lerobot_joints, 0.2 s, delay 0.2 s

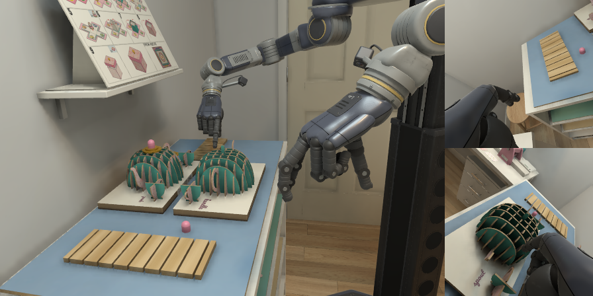R joints 72 75 -99 93 106 -59 -57, 447 -249 124, 0 0 -100, 35 94 0, 71, tips 15 -11 123, 15 105 123, 6 44 75, -10 40 66, -21 39 60. L joints 93 94 -95 111 85 -47 12, 434 360 223, 0 -1 -100, -99 17 0, 96, tips 15 12 123, 24 -105 125, 6 -106 126, -10 -40 66, -21 -39 60. Torso joints 690. Base. Camera 682 744 436, -23 -92 -32, -96 26 -6
{"right_j1.pos": 72.0, "right_j2.pos": 75.5, "right_j3.pos": -98.9, "right_j4.pos": 92.6, "right_j5.pos": 105.5, "right_j6.pos": -58.6, "right_j7.pos": -57.2, "right_grip.pos": 74, "right_thumb_x.pos": 15.2, "right_thumb_y.pos": -11.2, "right_thumb_z.pos": 123.1, "right_index_x.pos": 14.7, "right_index_y.pos": 105.4, "right_index_z.pos": 123.4, "right_middle_x.pos": 6.0, "right_middle_y.pos": 43.7, "right_middle_z.pos": 74.7, "right_ring_x.pos": -10.0, "right_ring_y.pos": 40.3, "right_ring_z.pos": 66.1, "right_little_x.pos": -21.4, "right_little_y.pos": 39.0, "right_little_z.pos": 59.7, "left_j1.pos": 92.7, "left_j2.pos": 93.9, "left_j3.pos": -94.9, "left_j4.pos": 111.3, "left_j5.pos": 85.2, "left_j6.pos": -47.4, "left_j7.pos": 11.6, "left_grip.pos": 100, "left_thumb_x.pos": 14.9, "left_thumb_y.pos": 12.3, "left_thumb_z.pos": 123.0, "left_index_x.pos": 23.9, "left_index_y.pos": -104.6, "left_index_z.pos": 124.7, "left_middle_x.pos": 6.2, "left_middle_y.pos": -106.2, "left_middle_z.pos": 125.6, "left_ring_x.pos": -9.7, "left_ring_y.pos": -40.1, "left_ring_z.pos": 66.1, "left_little_x.pos": -20.8, "left_little_y.pos": -39.0, "left_little_z.pos": 59.7, "t1.pos": 690.5, "forward.pos": 0.0, "left.pos": 0.0, "turn_left.pos": 0.0}

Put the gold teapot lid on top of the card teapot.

{"right_j1.pos": 73.1, "right_j2.pos": 74.9, "right_j3.pos": -98.9, "right_j4.pos": 91.1, "right_j5.pos": 104.7, "right_j6.pos": -57.6, "right_j7.pos": -55.9, "right_grip.pos": 55, "right_thumb_x.pos": 15.1, "right_thumb_y.pos": 1.7, "right_thumb_z.pos": 123.8, "right_index_x.pos": 14.7, "right_index_y.pos": 89.6, "right_index_z.pos": 122.9, "right_middle_x.pos": 6.0, "right_middle_y.pos": 43.7, "right_middle_z.pos": 74.6, "right_ring_x.pos": -9.9, "right_ring_y.pos": 40.1, "right_ring_z.pos": 66.6, "right_little_x.pos": -21.7, "right_little_y.pos": 38.8, "right_little_z.pos": 60.2, "left_j1.pos": 92.7, "left_j2.pos": 93.9, "left_j3.pos": -94.9, "left_j4.pos": 111.4, "left_j5.pos": 85.2, "left_j6.pos": -47.4, "left_j7.pos": 11.6, "left_grip.pos": 100, "left_thumb_x.pos": 14.9, "left_thumb_y.pos": 12.6, "left_thumb_z.pos": 123.1, "left_index_x.pos": 23.9, "left_index_y.pos": -106.0, "left_index_z.pos": 124.5, "left_middle_x.pos": 6.1, "left_middle_y.pos": -106.1, "left_middle_z.pos": 125.8, "left_ring_x.pos": -9.8, "left_ring_y.pos": -40.3, "left_ring_z.pos": 66.1, "left_little_x.pos": -20.5, "left_little_y.pos": -39.0, "left_little_z.pos": 59.8, "t1.pos": 690.5, "forward.pos": 0.0, "left.pos": 0.2, "turn_left.pos": 0.0}
